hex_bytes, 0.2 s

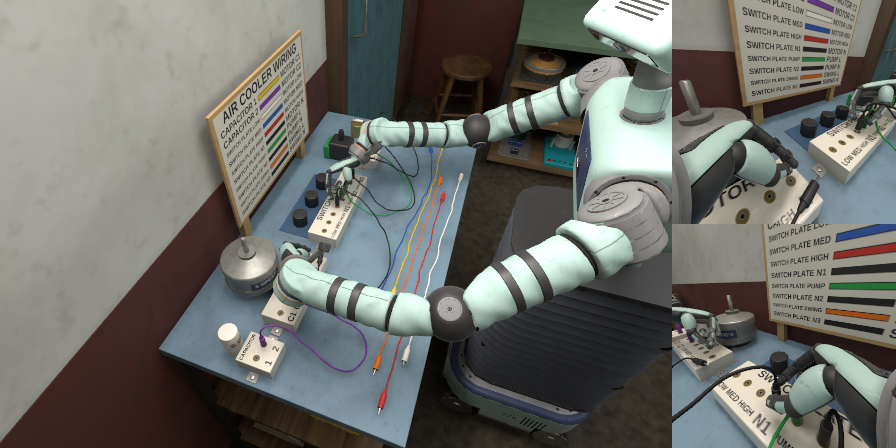R -11 752 793, -7 69 -72, -100 -1 9, 7, tips 12 25 105, 13 53 105, 5 36 61. L -84 756 606, 43 69 58, 80 0 -60, 0, tips 8 -40 101, 18 -39 104, 5 -36 58. Base. Camera 1581, -1 74 68, 100 2 0

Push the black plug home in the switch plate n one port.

8537F47D2819800819E327FA80C7FE7FE7EF7FB8017FC801800800800800800800FFF800800800800800800800800800800800800
